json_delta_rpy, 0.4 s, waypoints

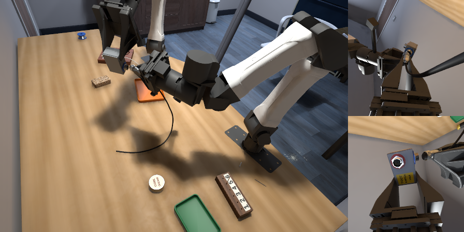R 371 -41 259, 71 52 -47, -59 81 0, 44. L 325 11 223, 35 -93 9, 85 28 -45, 13. Camera 558 449 542, -47 -53 -70, -80 59 8

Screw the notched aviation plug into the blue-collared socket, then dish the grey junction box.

{"right": {"grip": 0.46}, "left": {"position": {"x": 4.1, "y": -3.8, "z": -1.7}, "rotation": {"roll": -0.3, "pitch": 0.5, "yaw": 0.4}, "grip": 0.05}}
